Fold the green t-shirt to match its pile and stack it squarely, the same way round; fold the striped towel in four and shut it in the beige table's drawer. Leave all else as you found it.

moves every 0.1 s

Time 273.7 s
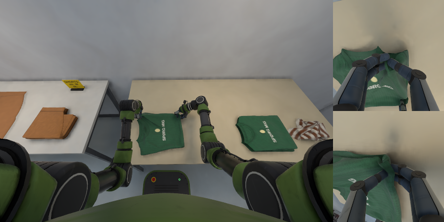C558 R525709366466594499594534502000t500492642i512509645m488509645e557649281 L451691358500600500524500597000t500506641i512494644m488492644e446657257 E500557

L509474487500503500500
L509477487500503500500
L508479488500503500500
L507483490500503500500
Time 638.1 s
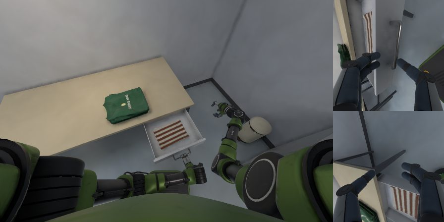C558 R599703379482587546532550419057t500462645i512537647m488537646e570653266 L533731289472564571524577440036t500527645i512474646m488474646e463655245 E500557

R499525499e500527500 L499525499e499527500
R499524499e500527500 L499524500e499527500
R499518499e500526500 L499518500e498526500
hold
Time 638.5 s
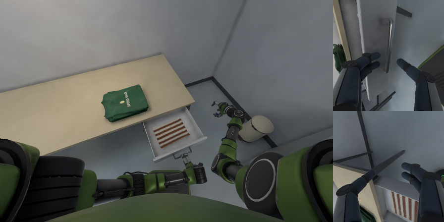C558 R599702379482587546532550419057t500462645i512537647m488537646e570653266 L533729289472564571524577440036t500527645i512474646m488474646e463655245 E500557

L499504499
hold
hold
hold
L499502502
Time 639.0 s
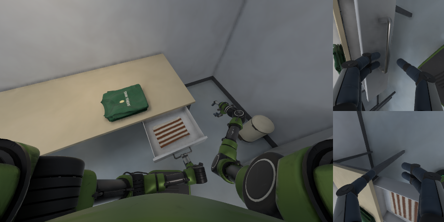C558 R599701379482587546532550419057t500462645i512537647m488537646e570654266 L533729289471564571524577440036t500527645i512474646m488474646e462656245 E500557

L497505506
L496506508
L496507509500499500500
L496507509
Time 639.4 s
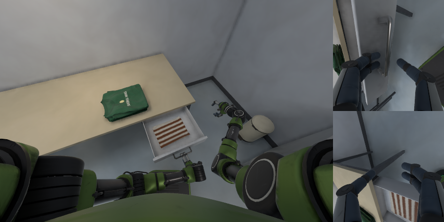C558 R599701379482587546532550419057t500462645i512537647m488537646e570654266 L532731292471564571524577440036t500527645i512474646m488474646e463656246 E500557

L496507509
L496507509
L496507508
L497505505
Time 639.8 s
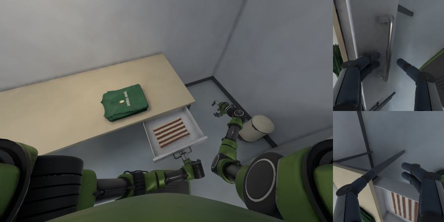C558 R599701379482587546532550419057t500462645i512537647m488537646e570654266 L531733295471564571524577440036t500527645i512474646m488474646e463656246 E500557

hold
hold
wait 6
Lt500496500i500505500m500505500
L498500500
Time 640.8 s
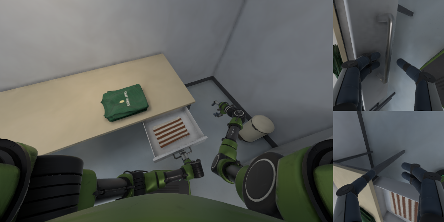C558 R599701379482587546532550419057t500462645i512537647m488537646e570654266 L530734295471564571524577440035t500527645i512475646m488475646e463656247 E500557

Li500504500
Lt500497499i500502499
L499500500501499499500t500491497i500507498m500507498
Lt500498500i500502500m500502500
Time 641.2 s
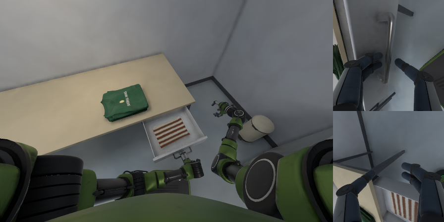C558 R599701379482587546532550419057t500462645i512537647m488537646e570654266 L530734295471564571525577441024t500521644i512480646m488480646e463656246 E500557

Lt500492498i500507499m500507498
L499499499500500500500t500502502i500498501m500498501
Lt500492498i500507498m500507498
Lt500502502i500499501m500499501
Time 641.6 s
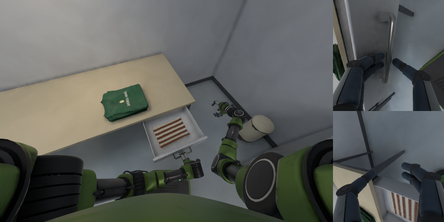C558 R599701379482587546532550419057t500462645i512537647m488537646e570654266 L530734295471564571525577441013t500515644i512485645m488485645e463656246 E500557

Lt500495498i500505499m500505499
Lt500504502i500497502m500497502
Lt500495498i500504499m500504499
Lt500501502i500501501m500501501
Lt500495499i500505499m500505499
Lt500486493i500512495m500512495
